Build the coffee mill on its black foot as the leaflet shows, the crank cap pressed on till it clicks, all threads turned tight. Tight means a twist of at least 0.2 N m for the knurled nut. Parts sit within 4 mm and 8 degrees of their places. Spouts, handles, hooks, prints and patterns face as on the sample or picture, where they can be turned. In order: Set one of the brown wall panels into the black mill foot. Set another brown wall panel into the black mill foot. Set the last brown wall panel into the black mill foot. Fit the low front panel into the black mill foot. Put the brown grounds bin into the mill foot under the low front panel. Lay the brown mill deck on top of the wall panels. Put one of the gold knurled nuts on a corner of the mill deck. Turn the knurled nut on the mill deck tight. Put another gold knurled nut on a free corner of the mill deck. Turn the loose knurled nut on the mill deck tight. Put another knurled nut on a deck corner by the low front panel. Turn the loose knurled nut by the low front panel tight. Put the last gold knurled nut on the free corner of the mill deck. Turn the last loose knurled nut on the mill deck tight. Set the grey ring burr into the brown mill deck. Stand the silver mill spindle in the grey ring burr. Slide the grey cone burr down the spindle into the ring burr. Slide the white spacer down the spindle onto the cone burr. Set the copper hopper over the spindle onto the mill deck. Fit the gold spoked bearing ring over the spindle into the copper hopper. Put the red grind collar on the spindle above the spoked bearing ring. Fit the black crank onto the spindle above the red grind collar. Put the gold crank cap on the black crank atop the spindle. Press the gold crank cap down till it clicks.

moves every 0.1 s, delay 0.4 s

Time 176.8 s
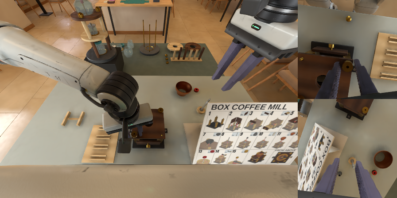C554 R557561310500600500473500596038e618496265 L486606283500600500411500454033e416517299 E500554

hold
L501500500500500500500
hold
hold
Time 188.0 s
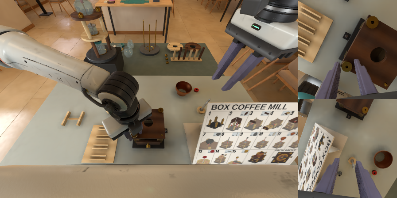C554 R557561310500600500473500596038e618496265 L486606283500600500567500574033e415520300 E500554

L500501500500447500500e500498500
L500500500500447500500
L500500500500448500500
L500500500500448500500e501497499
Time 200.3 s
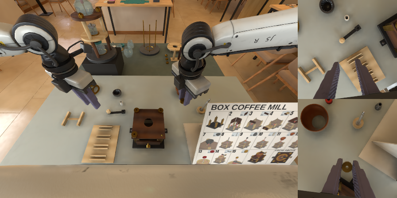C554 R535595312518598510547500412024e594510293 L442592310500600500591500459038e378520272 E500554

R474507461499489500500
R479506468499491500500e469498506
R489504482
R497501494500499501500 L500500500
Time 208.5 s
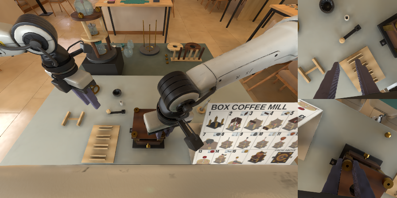C554 R513605282500600500400500491024e583514299 L442592310500600500591500459038e378520272 E500554

R500499501500530500500
R500500501500485500500
R500501500500455500500
R500500500500446500500
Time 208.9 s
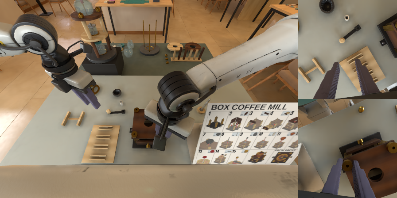C554 R513606282500600500427500568024e582512299 L442592310500600500591500459038e378520272 E500554

R500500500501446500500e500501500
R500500500501446500500
R500500499500445500500
R501500499500445500500
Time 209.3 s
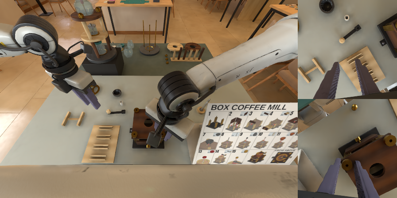C554 R513606283500600500411500546033e583514299 L442593310500600500591500459038e378520272 E500554

R500500500500446500500e501501500
R500500500500446500500
R500500500500446500500
R500500500500446500500
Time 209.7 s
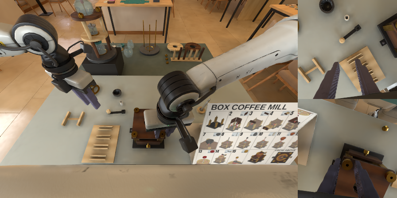C554 R513606283500600500407500464033e583515300 L442592310500600500591500459038e378520272 E500554

R500500500500446500500e499499500
R500500500500445500500
R500500500500445500500
R500500500500446500500
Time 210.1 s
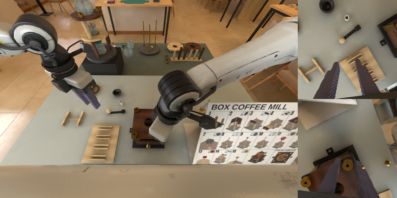C554 R513605283500600500464500407033e583516300 L442592310500600500591500459038e378520272 E500554

R500500500500446500500
R500500500500446500500e500499500
R500500501500446500500
R500500501500445500500
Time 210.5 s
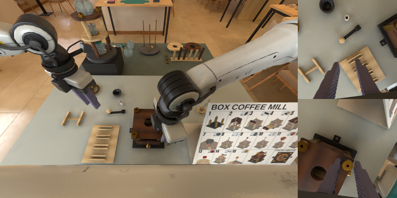C554 R513605282500600500545500411033e584517300 L442592310500600500591500459038e378520272 E500554

R500500500500445500500
R500500500500446500500e499500500
R500500500500446500500
R500500500500446500500
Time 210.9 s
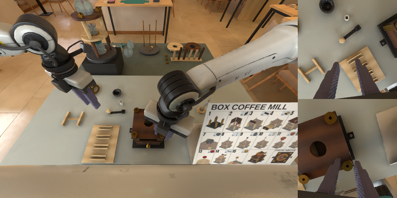C554 R513605283500600500596500473033e584518300 L442592310500600500591500459038e378520272 E500554

R500500500500446500500
R500500500501445500500e499499500
R500500500501445500467
R500500500500446500500
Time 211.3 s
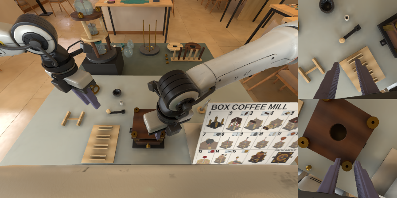C554 R513605283500600500584500554033e584519300 L442592310500600500591500459038e378520272 E500554

R500500500500459500500
R500500500500480500500
hold
hold
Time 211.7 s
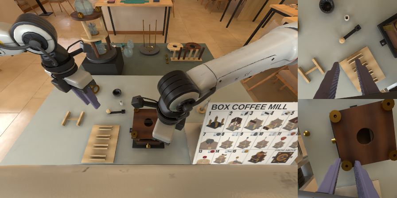C554 R513605283500600500516500599033e584519300 L442592310500600500591500459038e378520272 E500554

hold
hold
R501500501500524500500e499496499
R501500501500547500500
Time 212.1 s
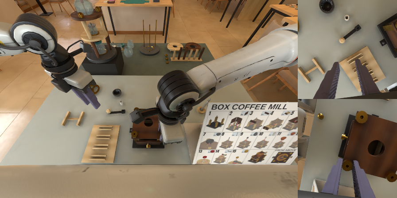C554 R513605282500600500488500599024e584520300 L442592310500600500591500459038e378520272 E500554

R501500501500555500500
R501500501500555500500
R501500501500555500500e500498500
R500500501500556500500
R500500501500556500500e499496500
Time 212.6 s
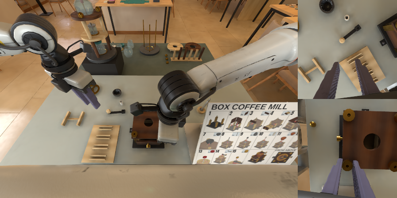C554 R513605282499600500532500595024e584519300 L442592310500600500591500459038e378520272 E500554

R500500501499555500500
R500500500499555500500
R500500500500555500500e499495499
R500500500500554500500
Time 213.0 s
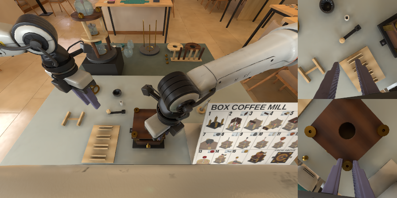C554 R513606283500600500592500539024e584518300 L442592310500600500591500459038e378520272 E500554

R500500501500554500500
R500500501500554500500
R500500501500555500500
R500500501500555500500e498495499
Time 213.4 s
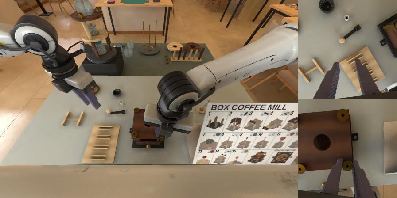C554 R513605282500600500590500457024e584517300 L442592310500600500591500459038e377520272 E500554

R500500501500554500500
R499500501500554500500
R499500501500555500500
R499500501500555500500
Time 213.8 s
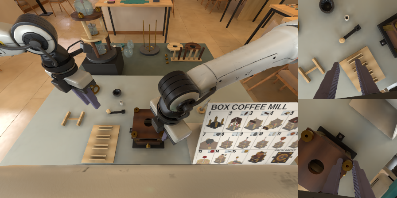C554 R514605282500600500528500404024e584516300 L442592310500600500591500459038e378520272 E500554

R500500501500554500500e498494499
R500500501500554500500
R500500502500555500500
R500499502500555500500
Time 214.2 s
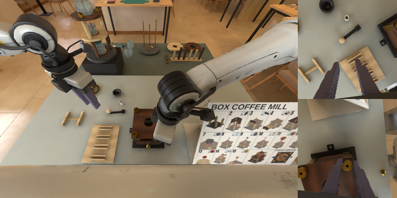C554 R513605282500600500448500415024e583516300 L442592310500600500591500459038e377520272 E500554

R500499502500554500500
R500499502500554500500e500495499
R500499502501555500510
R500499502501555499500
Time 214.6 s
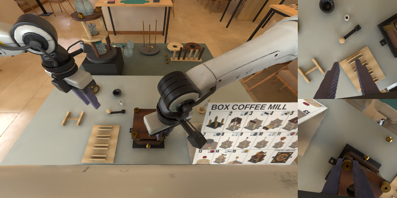C554 R513606282500600499402500481024e583514300 L442592310500600500591500459038e378520272 E500554

R500499502500547500500e499496499
R500500501500508500500
R501501499500467500500
R500501500500449500500
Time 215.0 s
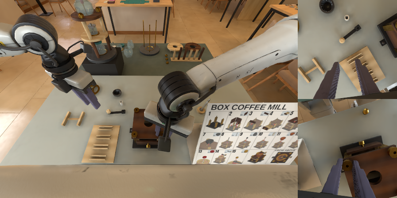C554 R513606282499600500420500560024e582513299 L442592310500600500591500459038e378520272 E500554

R500500500501445500500e499501500
R500500500501445500500
R500500500500446500500
R500500500500446500500
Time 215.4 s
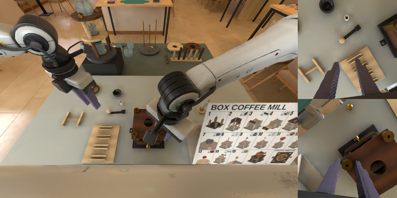C554 R513606283499600500417500555034e583514299 L442593310500600500591500459038e378520272 E500554

R500500500500446500500e500501500
R500500500500446500500
R500500500500445500500
R500500500500445500500
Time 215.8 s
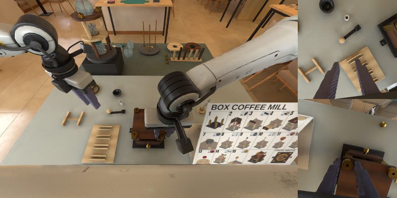C554 R513606283500600500403500475034e583515300 L442592310500600500591500459038e378520272 E500554

R500500500500446500500e499500500
R500500500500446500500
R500500500500446500500
R500500500500446500500
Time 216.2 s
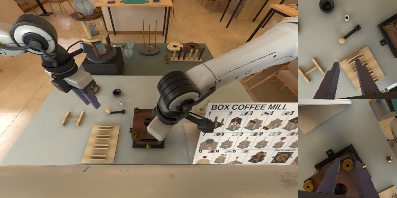C554 R513606283500600500454500411034e583516300 L442592310500600500591500459038e378520272 E500554

R500500500500446500500e501502501
R500500500500445500500
R500500500500445500500
R500500500500446500500e501501500
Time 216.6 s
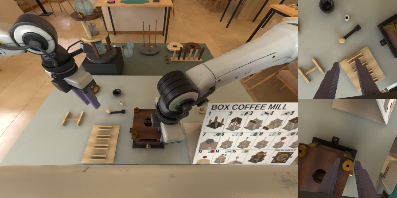C554 R513606283500600500535500406034e583517300 L442592310500600500591500459038e378520272 E500554

R500500500500446500500
R500500500500446500500
R500500500500446500500e501500500
R500500500500445500500
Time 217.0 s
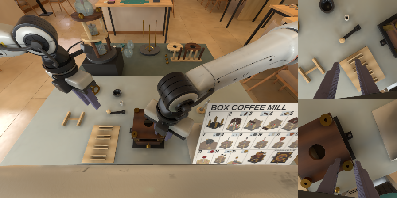C554 R513606283500600500593500464034e584518300 L442593310500600500591500459038e378520272 E500554

R500500500500445500500
R500500500500446500500e500500500
R500500500500446500466
R500500500501446500500
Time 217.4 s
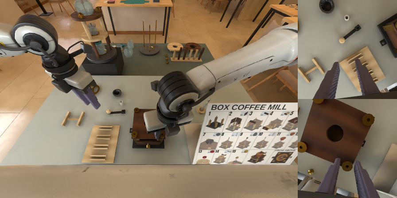C554 R513606283500600500590500545034e584519300 L442592310500600500591500459038e378520272 E500554

R500500500501450500500
R500500500500469500500
R501500501500489500500
hold
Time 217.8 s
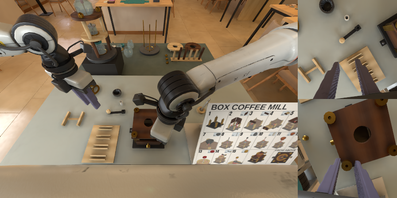C554 R513606283500600500527500596034e584519300 L442592310500600500591500459038e378520272 E500554

hold
hold
hold
R501500501500524500500e499495499
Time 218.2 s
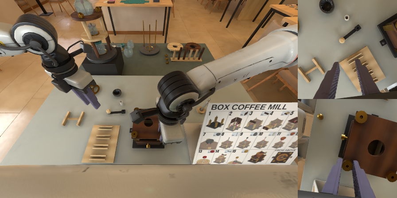C554 R513606282499600500488500599024e585520300 L442592310500600500591500459038e378520272 E500554

R501500501500547500500
R501500501500554499500
R501500501500555499500
R501500501500556500500
R501500501500556500500e499496499
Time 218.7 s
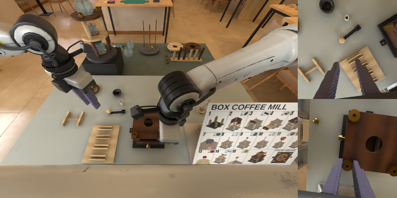C554 R513606282499600500522500597024e584519300 L442592310500600500591500459038e378520272 E500554

R501500501500556500500
R500500500500556500500
R500500500500555500500
R500500500499555500500e500497500
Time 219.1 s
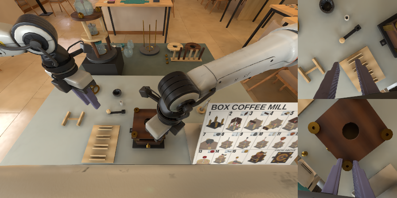C554 R513606283499600500587500549024e584518300 L442592310500600500591500459038e378520272 E500554

R500500500499555500500
R500500500500555500500
R500500500500554500500e499496499
R500500501500554500500
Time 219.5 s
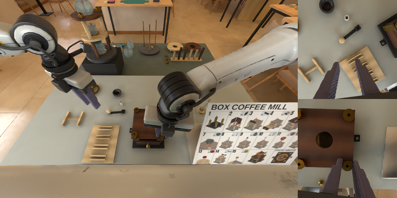C554 R513606283500600500594500467024e584518300 L442592310500600500591500459038e378520272 E500554

R500500501500554500500
R499500501500555500500
R499500501500555500500e498496500
R499500501500554500500
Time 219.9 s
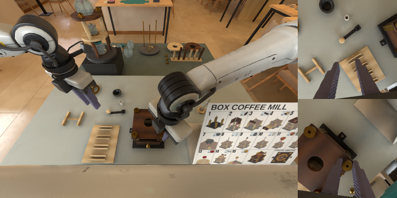C554 R514606282500600500539500408024e584516300 L442592310500600500591500459038e378520272 E500554

R499500501500554500500
R499500501500555500500e500497500
R499500501500555501500
R500500502500554501500
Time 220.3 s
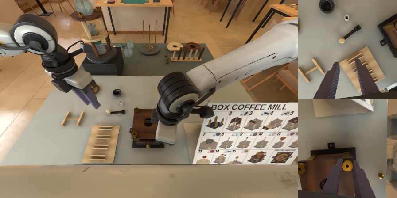C554 R514606282500600500458500409024e583516300 L442592310500600500591500459038e378520272 E500554

R500500502500554500500e499495499
R500500502500555500500
R500499502500555500500
R500499502500554500510
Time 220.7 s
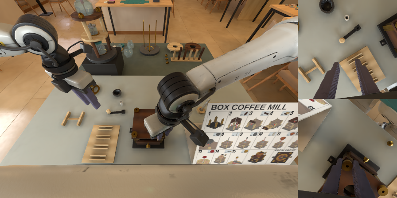C554 R513606282500600500404500471024e583515300 L442592310500600500591500459038e378520272 E500554

R500499502500554500509e499495499
R500499502500547499500
R500500502501509499500
R501500501501467500500
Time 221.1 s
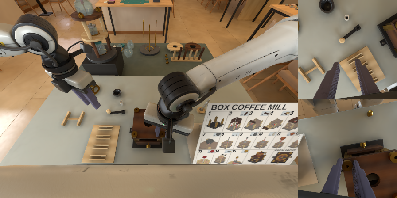C554 R513606282499600499414500551024e583514299 L442592310500600500591500459038e378520272 E500554

R501500499500448500500e501502500
R500500500500446500500
R500501500500446500500
R500501500500445500500
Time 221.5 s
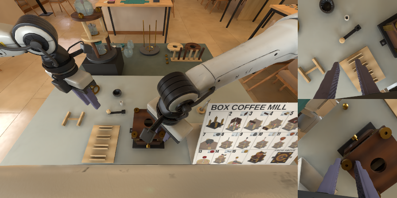C554 R513606283500600500423500563033e582513299 L442592310500600500591500459038e378520272 E500554

R500500500500445500500e500500500
R500499500500446500500
R500500500500446500500
R500500500500446500500
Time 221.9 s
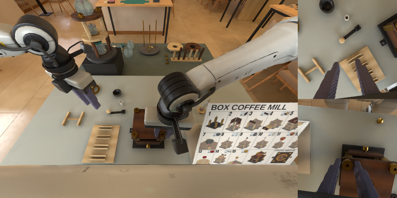C554 R513606282500600500401500485033e583515300 L442593310500600500591500459038e378520272 E500554

R500500500501446500500e500500500
R500500500500446501500
R500500500500445500500
R500500500500445500500
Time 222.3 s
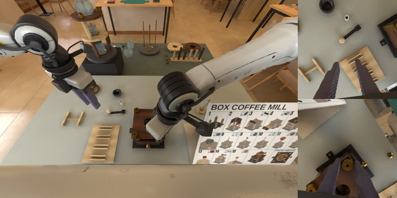C554 R513606283500600500445500416033e583516300 L442592310500600500591500459038e378520272 E500554

R500500500500446500500e500500500
R500500501500446500500
R500500500500446500500
R500500500500446500500
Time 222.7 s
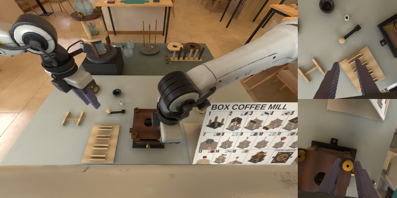C554 R513606282500600500526500403033e583517300 L442592310500600500591500459038e378520272 E500554

R500500500500445500500e499499500
R500500500500445500500
R500500500501446500500
R500500500501446500500
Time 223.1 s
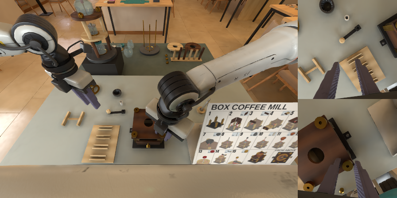C554 R513606283500600500589500454033e584518300 L442592310500600500591500459038e378520272 E500554

R500500500500446500500
R500500500500446500500e500500500
R500500500500446500500
R500500500500445500467
